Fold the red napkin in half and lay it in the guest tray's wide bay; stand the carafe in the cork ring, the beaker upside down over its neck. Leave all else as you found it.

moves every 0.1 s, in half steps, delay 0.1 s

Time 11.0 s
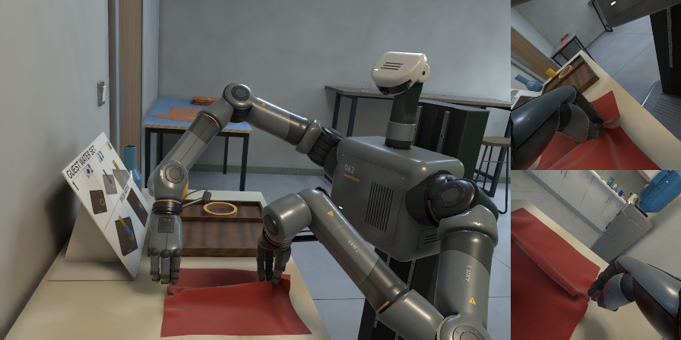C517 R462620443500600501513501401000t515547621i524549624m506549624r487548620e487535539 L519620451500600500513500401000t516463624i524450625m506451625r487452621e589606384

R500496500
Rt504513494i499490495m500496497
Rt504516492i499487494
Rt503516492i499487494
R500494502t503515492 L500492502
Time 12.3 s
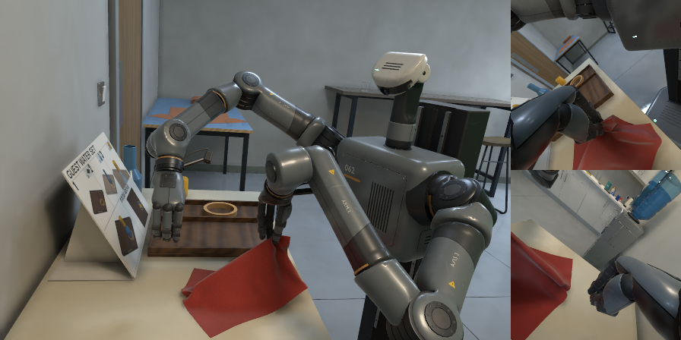C517 R461597452499600500514500401000t515542621i524552625m506552625r487552621e493527551 L517597461499600500514500401000t516462624i524450625m506451625r487452621e572597386

R481520593498498498500 L481518597498498500500
R483522591498498498500e519532570 L483522597496498500500
R483522593496498498500t501501500 L483524597496498500500
R483526595494498498500 L483526597494500502500e451496563
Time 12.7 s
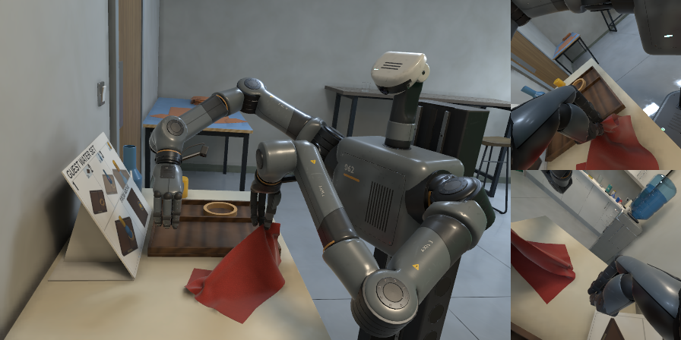C517 R456600472500600499515499401000t516541621i524552625m506552625r487552621e496532567 L513600483501600498516498401000t516462624i524450625m506451625r487452621e559594396

R485528595492498499500i500499499m500499500 L485528597494500502500
R485528593492500499500 L487530595492500499500e452466557
R487530589492500497500 L487532589492500499500e453436543
R488532581492500497500 L486534581494500502500e461444545
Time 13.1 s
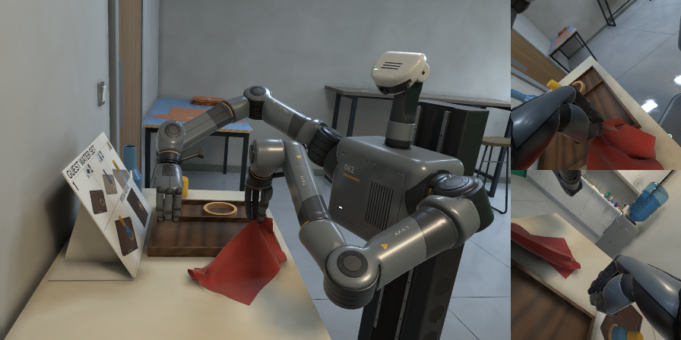C517 R453606493501600493516493402000t516542621i524552625m506552625r487552621e503538580 L509606504502600492516492402000t516462624i524450625m506451625r487452621e548590410

R489534573494500498500 L487536573494498502500e472474556
R489536569496500500500i500498500 L489536569496500500500e480494561
R489538567496500500500 L491538568496500500500e483496561
R489538565496500500500t501501500m500499499 L489540565e484482555
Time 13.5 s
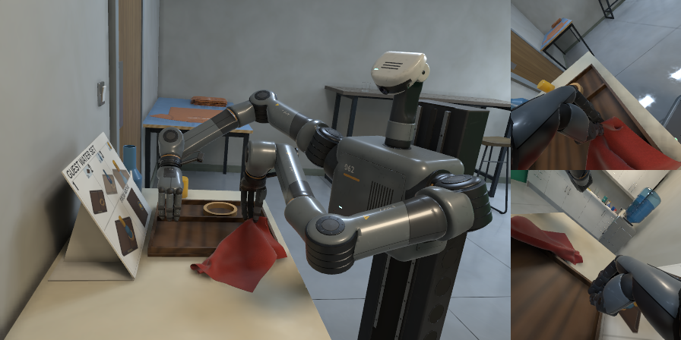C517 R450613510502599488516488402000t516542621i524553625m506552625r487552621e509542587 L506613520503599487516486402000t516462624i524450625m506451625r487452621e541582422

R489538565496500498500m500498499 L489540565498500502500e482460555
R489536561496500500500t501502500 L489538561496500500500e484450559
R492532554498500500500 L492532552e490462551
R495524540498500500500i500498499 L493524538500500502500e495474538
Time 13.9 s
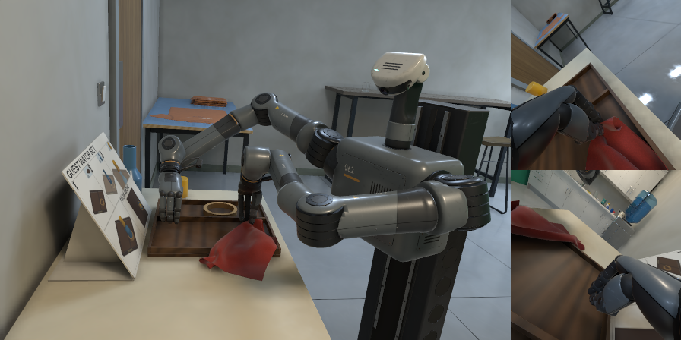C517 R448621524503599484516484403000t516541621i524552625m506551625r487552621e510544589 L504622534503598483516483403000t516462624i524450625m506451625r487452621e537574436

R499512518 L497512518500500502500e499486518
Rm500498499 Le500496504
hold
hold
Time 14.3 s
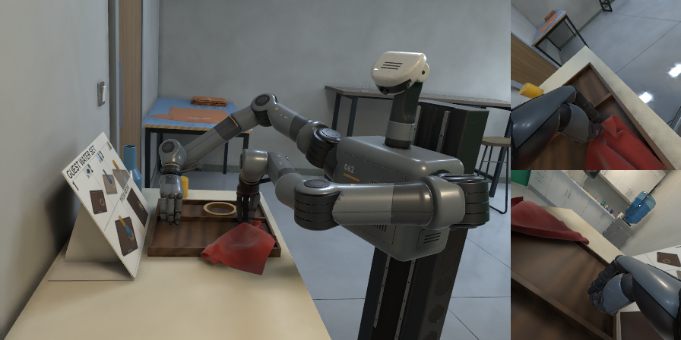C517 R447625529503598483516483403000t516542622i524552625m506551625r487552621e511544590 L503625539503598482516482403000t516462624i524450625m506451625r487452621e536571441

hold
R500488500500500498500t501500500i500499500m500500499r500501501 L500482494500502496500e499478492
R502476496502500494500t500488502i501512502m500510501r499512503 L501464484503502492500e495460488
R502468494503500492500t500470503i503530502m500529503r498524502 L502448476503504490500e495448484
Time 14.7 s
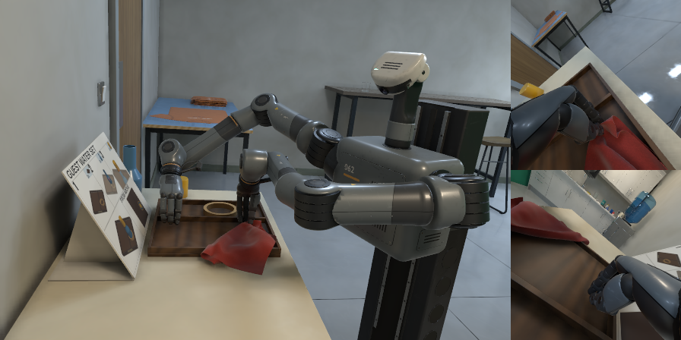C517 R447624529503599483516483403000t516542622i524552625m506551625r487552621e511544590 L503624539504598483515482403000t516462624i524450625m506451625r487452621e536569440

R502462494503500492500t500462501i503537500m500536500r497534500e500502502 L504440474503506486500e499440482
R502456494503500490500i502526498r498525499e502494500 L504430472503506484500e501444482
R504454494503500488500i501513498m500515498 L504422468503506482500e501464482
R505448488503500488500i500504498m500506499r499507498 L507416460503508480500e504478476
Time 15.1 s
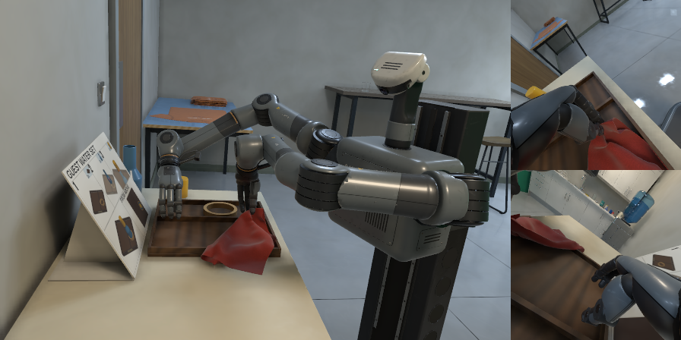C517 R448616528510598485515484402063t516507624i527587626m506585626r484584623e511544590 L504611534512598485510484402000t516462624i524450625m506451625r487452621e536557436

R507448484503500484500 L505412454504508478500
R510450479503500480500r500503499 L508412450504508478500
R510456475506498478500 L512414447504508478500
R512462469508498475500 L514418441503508480500
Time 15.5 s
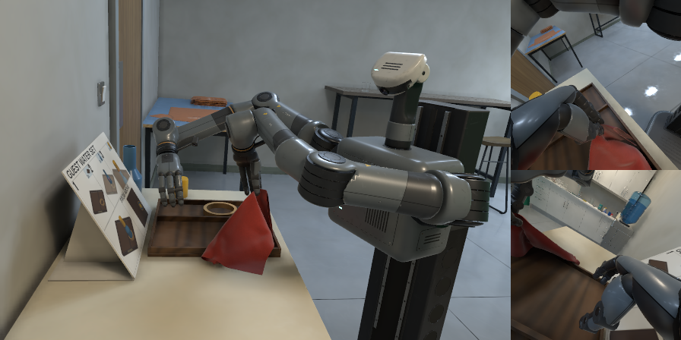C517 R449606525519597487513485402073t516502623i528591625m506591625r483591621e510543588 L506594526524596487503486401000t516462624i524450625m506451625r487452621e537553430

R517464463508500471500 L517424437503508480500
R517470457506500468500 L517428433504508478500e508486469
R519476455506500466500 L519430431504508478500
R522480449508500467500 L519434431503508480500
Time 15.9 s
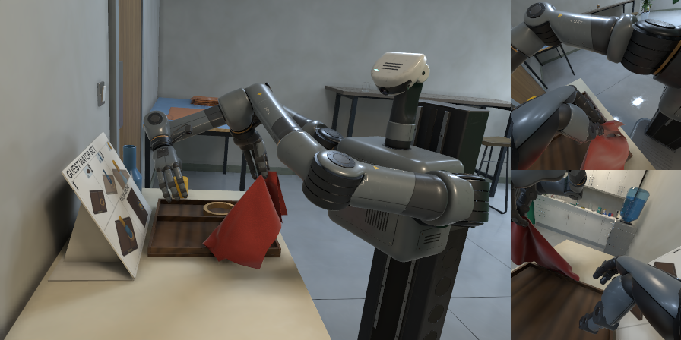C517 R454597517541591493511488401073t516502623i528591624m506591625r483591621e504542582 L511575511538592489495490401000t516462624i524450625m506451625r487452621e538551423

R524484446508498467500 L519442431501506482500
R529490438508498467500 L519448433501506482500
R531496430509500465500 L519454435501506482500
R536500422509500465500 L517460437503506484500e514496467
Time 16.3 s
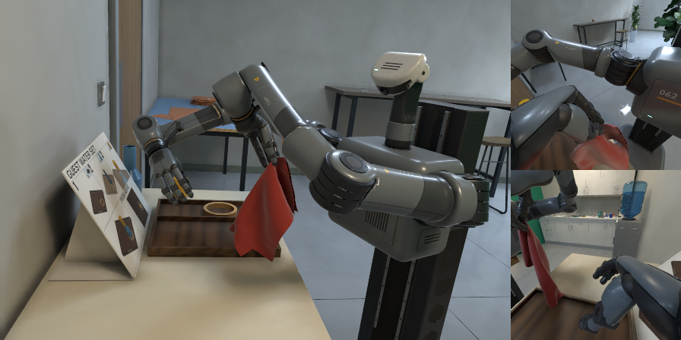C517 R459593508560580499509491401073t516502623i528591624m506591625r483591621e497542574 L515563498548587489489493401000t516462624i524450625m506451625r487452621e541550416

R538506417508500467500 L515468439503506486500
R540512417508500471500e474504450 L514476443501506488500
R540514419506500472500 L514482449501504490500
R537512427506500474500 L511486457501502490500
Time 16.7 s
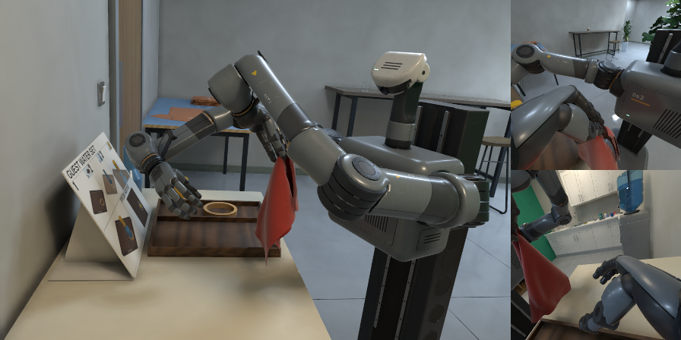C517 R469593488580559504508497400073t516502623i528591624m506591625r483591621e490543563 L519554484557581488484497401000t516462624i524450625m506451625r487452621e544550409

R533514436506500476500 L509488461501502492500
R526510446503502482500 L508490469500504494500
R521508455503502484500 L508492475500504494500
R519506465503500488500 L507492480
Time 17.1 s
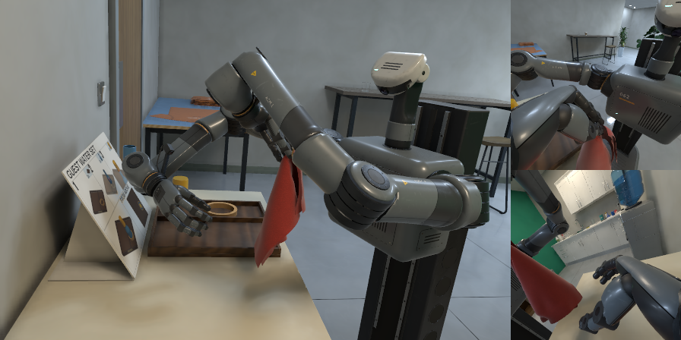C517 R476595474590544507508499400073t516502623i528591624m506591625r483591621e486547554 L522552475561578488482499402000t516462624i524450625m506451625r487452621e546551404

R514506475503500492500 L505494484500500498500
R507502486 L503498492500500498500
R502500496500500498500
hold
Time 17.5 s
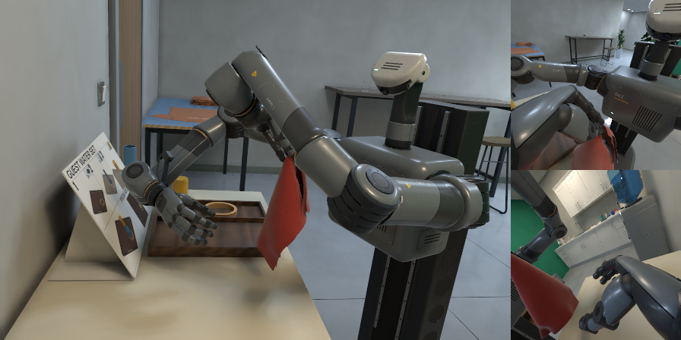C517 R479596468592538508508501400073t516502623i528591624m506591625r483591621e485549550 L523550471563577488481500402000t516462624i524450625m506451625r487452621e547552402

hold
hold
hold
hold
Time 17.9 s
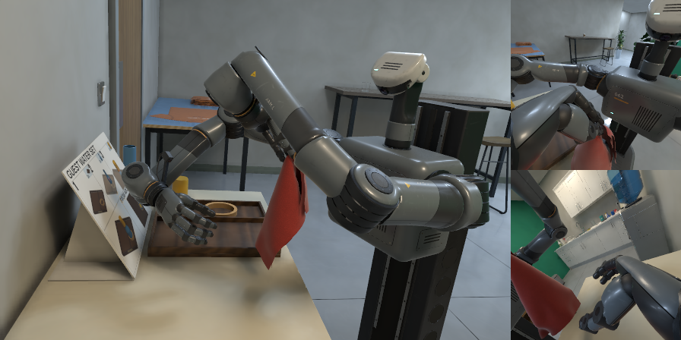C517 R479596468593537508508501400073t516502623i528591624m506591625r483591621e485549550 L523550472563577488481500402000t516462624i524450625m506451625r487452621e547552403

L500498500
hold
hold
hold
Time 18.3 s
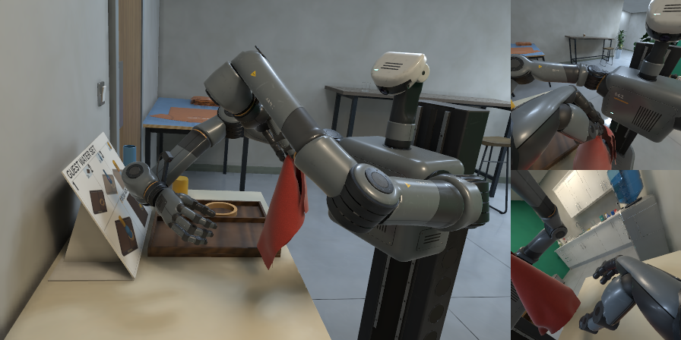C517 R479596468593537508508501400073t516502623i528591624m506591625r483591621e485549550 L523550472563577488481500402000t516462624i524450625m506451625r487452621e547552403

hold
hold
hold
hold
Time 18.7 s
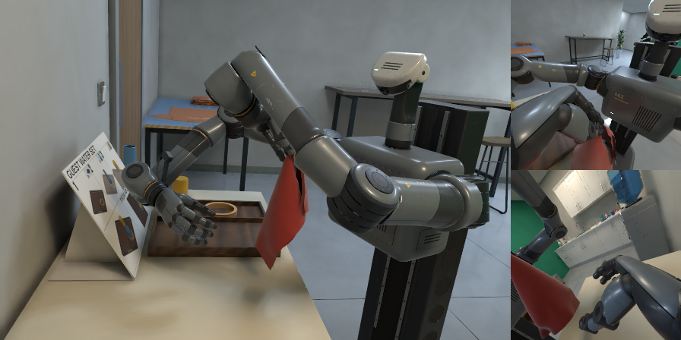C517 R479596468592537508508501400073t516502623i528591624m506591625r483591621e485549550 L523550472563577488481500402000t516462624i524450625m506451625r487452621e547552403

hold
hold
hold
hold
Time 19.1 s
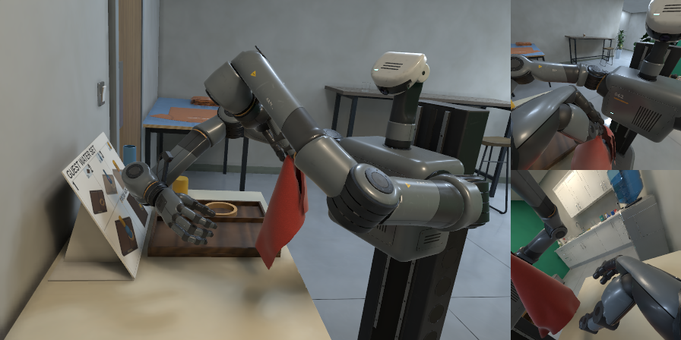C517 R479596468592537508508501400073t516502623i528591624m506591625r483591621e485549550 L523550472563577488481500402000t516462624i524450625m506451625r487452621e547552403

hold
hold
hold
R504500502500504500500i500501500m500501500r500501500 L500500500500494500500
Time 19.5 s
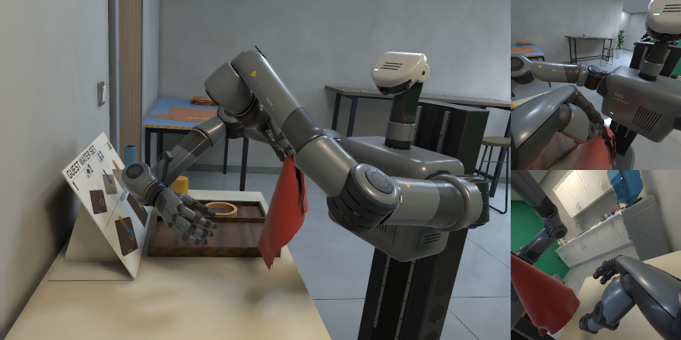C517 R479596468592537508508501400073t516502623i528591624m506591625r483591621e485549550 L523550472563577488481500402000t516462624i524450625m506451625r487452621e547552403

R508502505500506500500t501494500i501507500m500507500r499507500 L500500498500486500500
R510502507500506500500t501489500i501509501m500512500r499512500 L500500498500482500500
R509500509500508500500t501489500i501508501m500511500r499511500 L500500498500478500500
R511500511500510498500i501505500 L500500498500474500500e527498466
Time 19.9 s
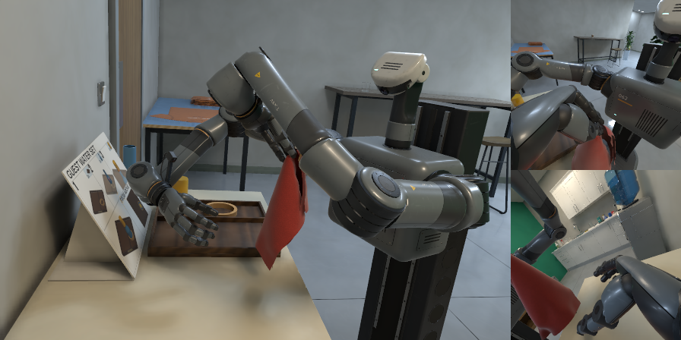C517 R481596469593537504504501400091t517493623i528600625m506600625r483601621e485548553 L523550471564577494492500400000t516462624i524450625m506451625r487452621e548552400

R511502511500512498500i500503499 L502500496500472500500
R513502511500512500500t500499500 L502500496500468500500
R515502513498512500500 L500500496500466500500
R515502513498512498500 L500498496500466500500
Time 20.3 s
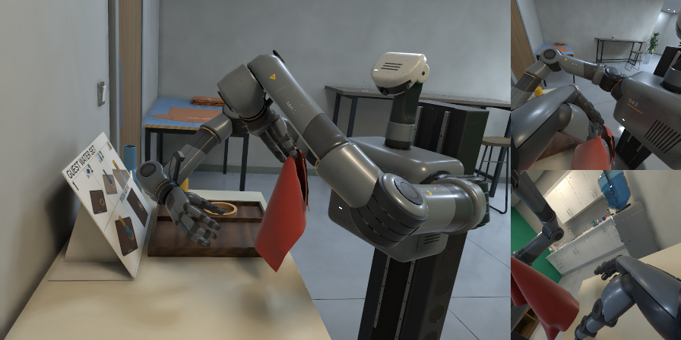C517 R483597471593536496495500400096t517489623i529604624m506604625r482604621e488547560 L523550471564577509515500401000t516462624i524450625m506451625r487452621e554552392

R515502515500512498500 L502498496502464500500
R515502515500512500500 L502500496500464500500
R515502513500514500500 L502500496500464500500e545488465
R515502513500514498500 L502500496500464500500
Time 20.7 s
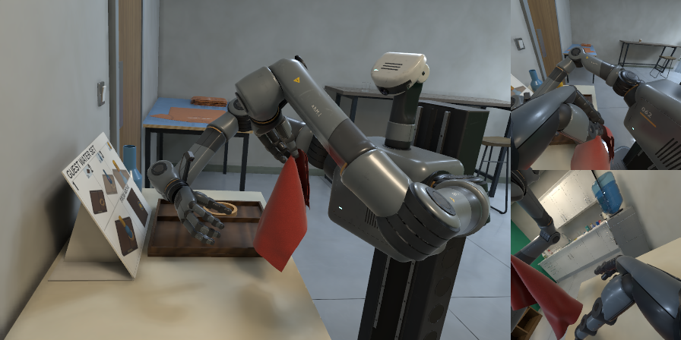C517 R486597474592536487486500401096t517489623i529604624m506604625r482604621e492546567 L523550471559577525540500408000t516462624i524450625m506451625r487452621e562552384

R513502513500512498500 L502500498500466500500
R513504511500512498500 L502500498500468500500
R513504511500512500500 L502500496500470500500
R511502511500510500500 L502500498500474500500
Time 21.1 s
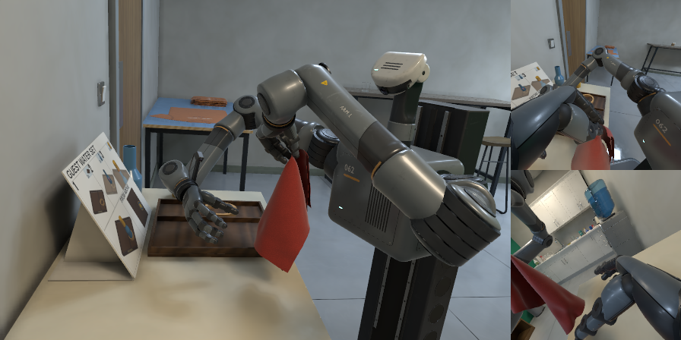C517 R489598476591535478476500403096t517489623i529604624m506604625r482604621e496546574 L523550471551576540562499421000t516462624i524450625m506451625r487452621e572550378

R509500509500508500500 L502500498500476500500
R508500507500506498500 L502500498500480500500
R508500507500506498500 L502500498500484500500
R506502506 L502500500500488500500
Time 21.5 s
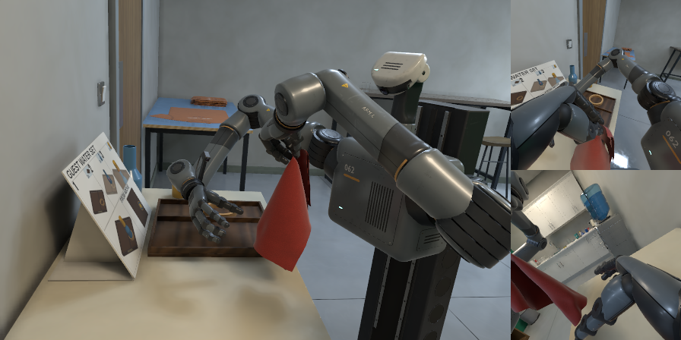C517 R491598478590534472470501405096t517489623i529604624m506604625r482604621e499545579 L523550471544576547574499433000t516462624i524450625m506451625r487452621e580548375

R506500504500502500500 L500500500500490500500
R502500502500502500500
R500500500
hold
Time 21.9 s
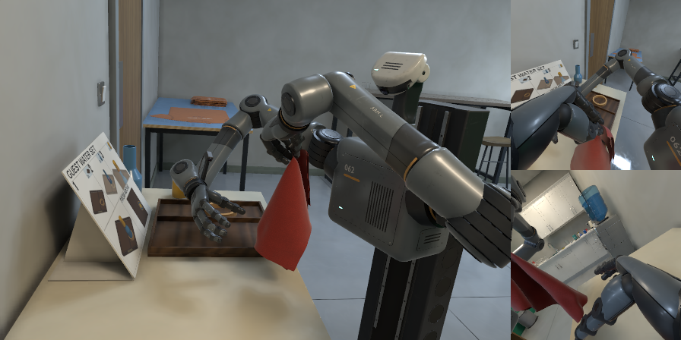C517 R492598479589534470468501405096t517489623i529604624m506604625r482604621e501545581 L523550471541576550578499437000t516462624i524450625m506451625r487452621e583547374

hold
hold
hold
hold
R517502493t500501501i500497501m500499500r500498500
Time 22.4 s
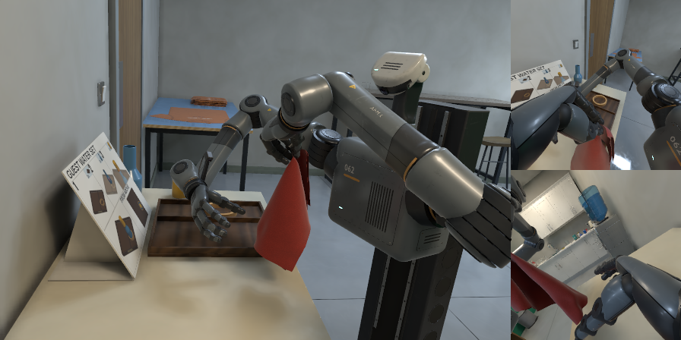C517 R492598479589534470468501405096t517489623i529604624m506604625r482604621e501545581 L523550471541576550578499437000t516462624i524450625m506451625r487452621e583547374

R533504488t500507501i499491501m500493500r501493500
R545506485t500511501i499488500m500488500r501488500
R549508482t499506501r500495500
R549510482t499504500i500498500m500495500r500495500
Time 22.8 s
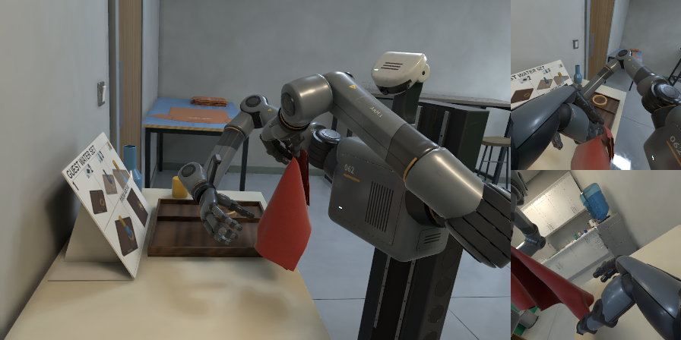C517 R500599476589534471468501405080t517498624i528593625m506595625r483595621e502546582 L523550471541576550578499437000t516462624i524450625m506451625r487452621e583547374

R549512482t500503500i500499500m500498500r500497500
R545512485t500502500e498496496
R539512487t500499500i500501500e498496498
R531510488t500505500i500497500m500497500
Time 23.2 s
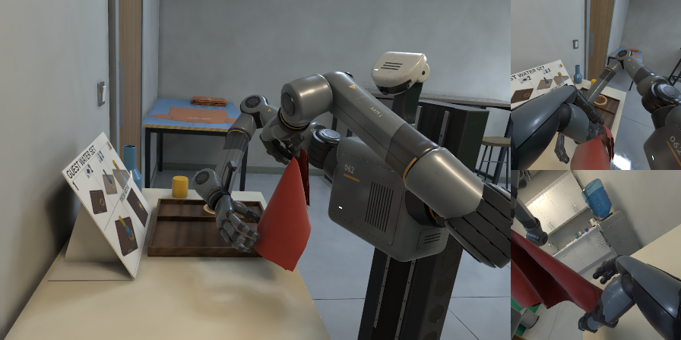C517 R510602472589534470468501405074t517501624i528591625m506592625r483592621e502546582 L523550471541576550578499437000t516462624i524450625m506451625r487452621e583547374

R523508492t500500499i500500499m500499500
R512504497t500502500i500498500m500499500
Ri500502500m500501500
hold
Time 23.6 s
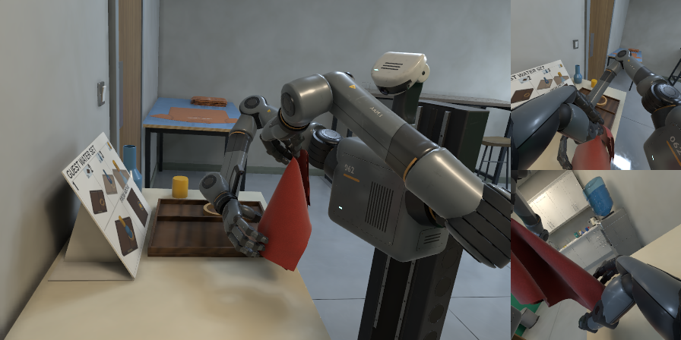C517 R514603471589534470468501405072t517502624i528590625m506590625r483592621e501546581 L523550471541576550578499437000t516462624i524450625m506451625r487452621e583547374

Ri500501500
R500500500
hold
hold
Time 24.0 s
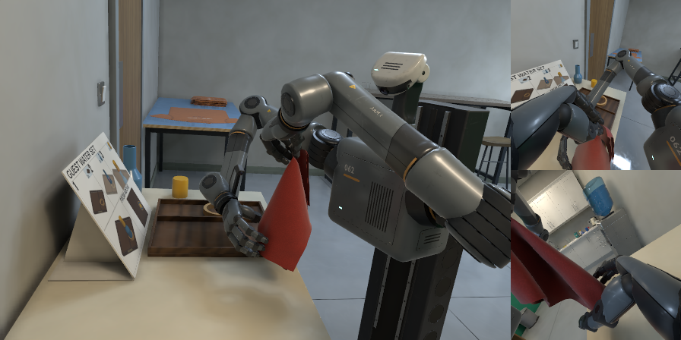C517 R514603471589534470468501405072t517502624i528591625m506591625r483592621e501546581 L523550471541576550578499437000t516462624i524450625m506451625r487452621e583547374

R498498502i500497500m500497500r500497500
R496498504t500503500i500495500m500495500r500495500
R494498506i500495500m500495500r500495500
R494498504i500495500m500495500r500495500
R496498502t500503500i500495500m500495500r500495500
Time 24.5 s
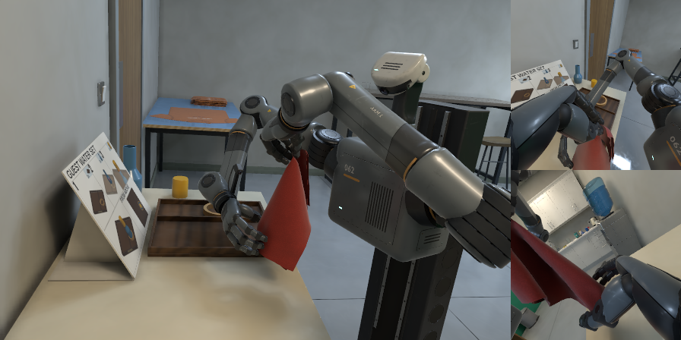C517 R513603472589534470468501405065t517505624i527586625m506586625r484587621e502546582 L523550471541576550578499437000t516462624i524450625m506451625r487452621e583547374

Ri500495500m500495500r500495500
Rt500503500i500495500m500495500r500495500
Rt500503500i500495500m500495500r500495500
Rt500503500i500495500m500495500r500495500
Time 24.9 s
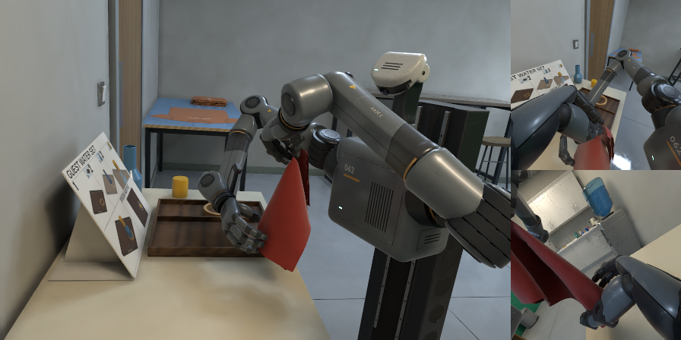C517 R512603472589534470468501405056t517508624i527580625m506580625r484581621e502546582 L523550471541576550578499437000t516462624i524450625m506451625r487452621e583547374

Rt500503500i500495500m500495500r500495500
Rt500503500i500495500m500495500r500495500
Rt500504500i500495500m500495500r500495500
Rt500504500i500495500m500495500r500495500
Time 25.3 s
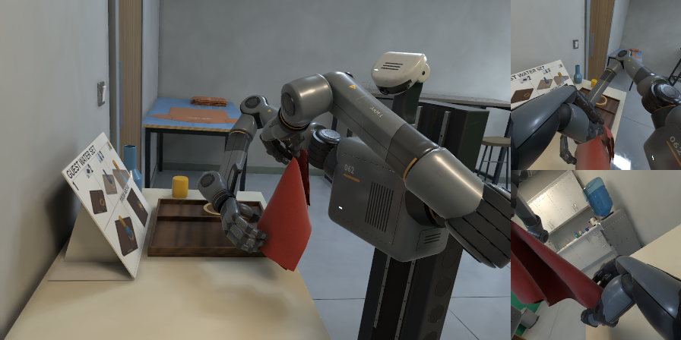C517 R512603472589534470468501405046t517511624i526574625m506574625r485575621e502546582 L523550471541576550578499437000t516462624i524450625m506451625r487452621e583547374

Rt500505500i500495500m500495500r500495500
Rt500505500i500495500m500495500r500495500
Rt500506500i500495500m500495500r500495500
Rt500506500i500495500m500495500r500495500
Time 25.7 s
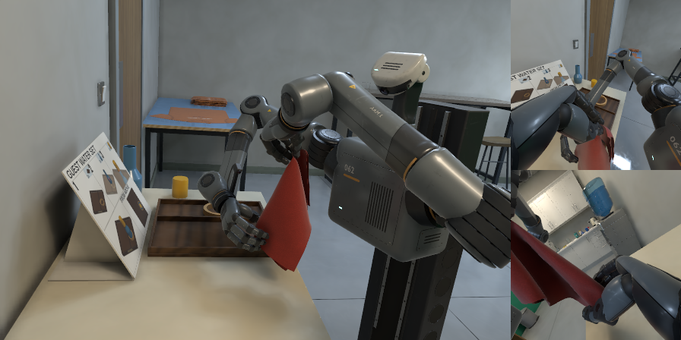C517 R512603472589534470468501405035t517517624i525568625m506567625r486568621e502546582 L523550471541576550578499437000t516462624i524450625m506451625r487452621e583547374

Rt500507500i500495500m500494500r500495500
Rt500507500i500495500m500494500r500495500
Rt500507500i500495500m500494500r500495500
Rt500507500i500495500m500494500r500495500
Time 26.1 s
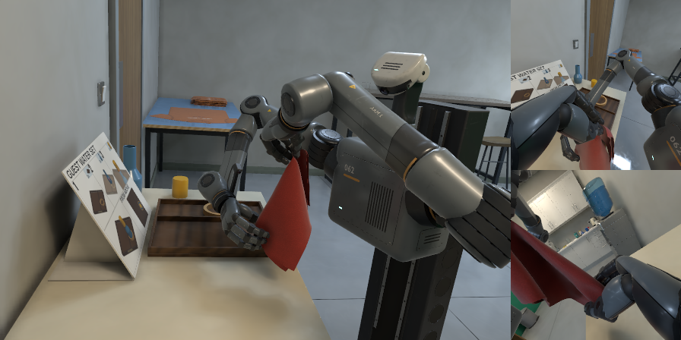C517 R512603472589534470468501405020t517525624i525562625m506560625r486562621e502546582 L523550471541576550578499437000t516462624i524450625m506451625r487452621e583547374

Rt500507500i499495500m500494500r500495500
Rt500507500i499494500m500494500r500495500
Rt500507500i499494500m500494500r500495500
Rt500507500i499494500m500494500r500495500
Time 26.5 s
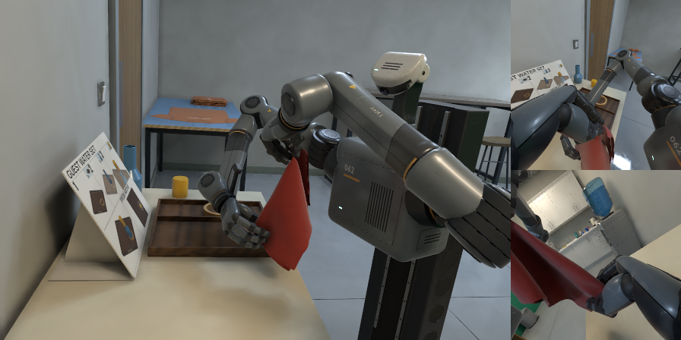C517 R512603472589534470468501405005t517533624i524555625m506553625r487556621e502546582 L523550471541576550578499437000t516462624i524450625m506451625r487452621e583547374

Rt500507499i499494499m500495499r500495500
Rt500507499i499494498r500495500
Rt500505499i500497499r500495500
Rt501519493i499490496m500494496
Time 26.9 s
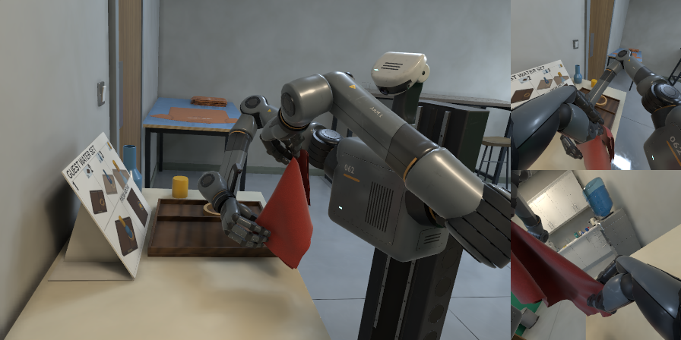C517 R512603472589534470468501405000t517536625i524552625m506550626r487550621e502546582 L523550471541576550578499437000t516462624i524450625m506451625r487452621e583547374

Rt504532485i498481492m500489494
Rt506541477i498475487m500486492
hold
hold
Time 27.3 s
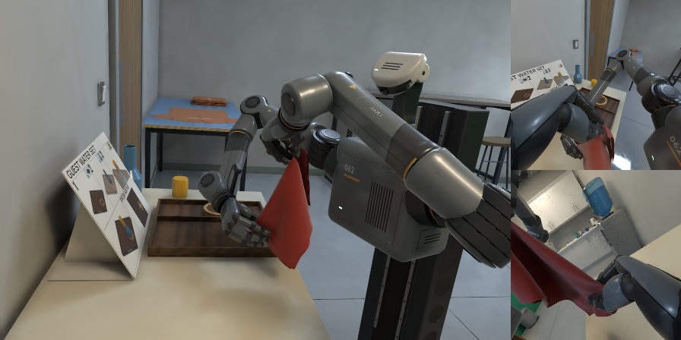C517 R512603472589534470468501405000t517538624i524552625m506550625r487547621e502546582 L523550471541576550578499437000t516462624i524450625m506451625r487452621e583547374

hold
hold
hold
hold
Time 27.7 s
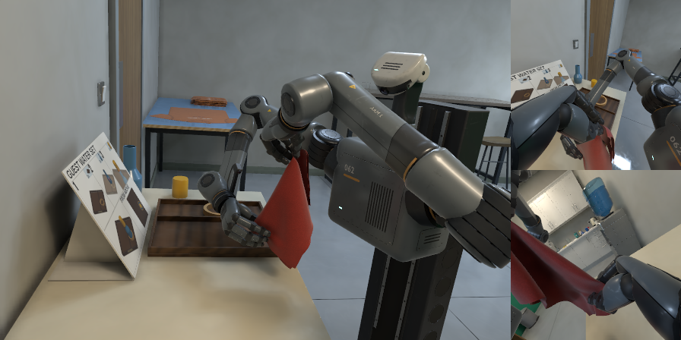C517 R512603472589534470468501405000t517539624i524552625m506550625r487547621e502546582 L523550471541576550578499437000t516462624i524450625m506451625r487452621e583547374

hold
hold
hold
hold
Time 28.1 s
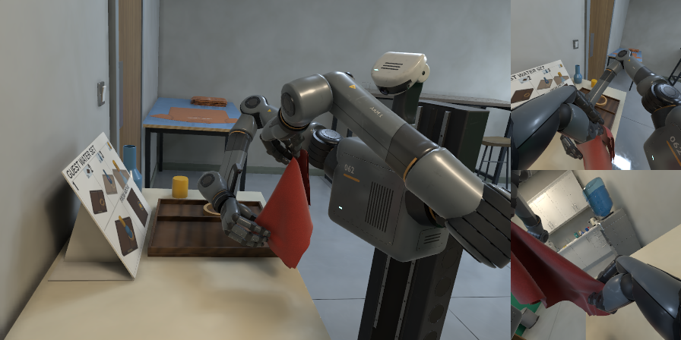C517 R512603472589534470468501405000t517539624i524552625m506550625r487547621e502546582 L523550471541576550578499437000t516462624i524450625m506451625r487452621e583547374

hold
hold
hold
hold
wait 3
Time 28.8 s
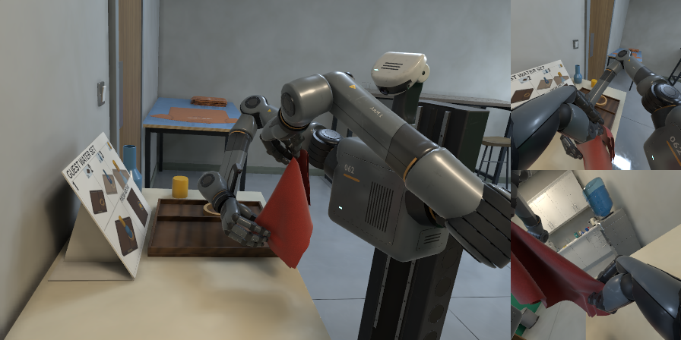C517 R512603472589534470468501405000t517539623i524553625m506550625r487547621e502546582 L523550471541576550578499437000t516462624i524450625m506451625r487452621e583547374

hold
hold
hold
hold
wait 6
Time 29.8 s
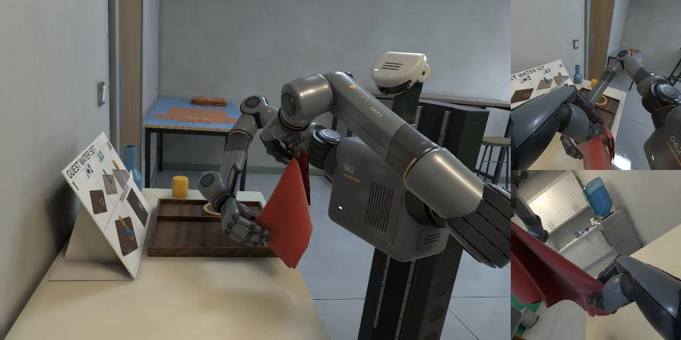C517 R512603472589534470468501405000t517539623i524553625m506550625r487547621e502546582 L523550471541576550578499437000t516462624i524450625m506451625r487452621e583547374

hold
hold
hold
hold
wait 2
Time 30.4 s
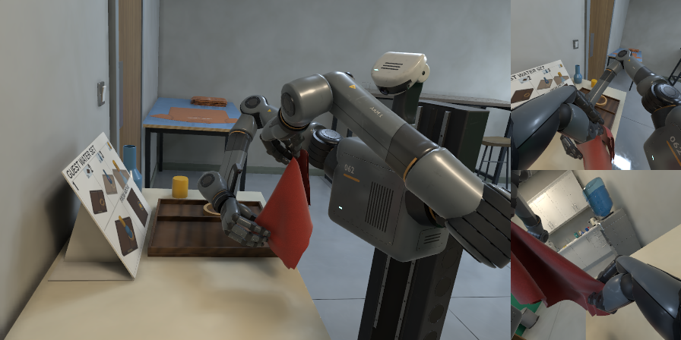C517 R512603472589534470468501405000t517539623i524553625m506550625r487547621e502546582 L523550471541576550578499437000t516462624i524450625m506451625r487452621e583547374

hold
hold
hold
hold
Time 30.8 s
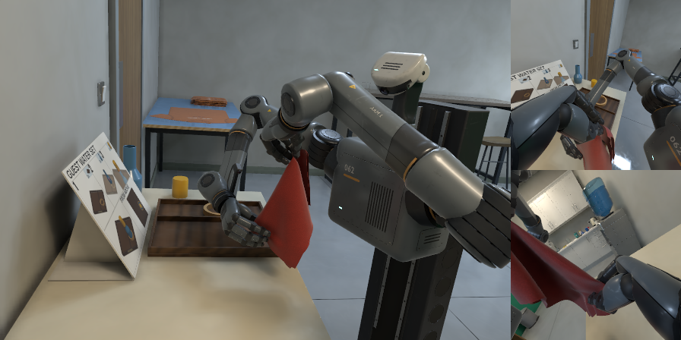C517 R512603472589534470468501405000t517539623i524553625m506550625r487547621e502546582 L523550471541576550578499437000t516462624i524450625m506451625r487452621e583547374

hold
hold
hold
hold
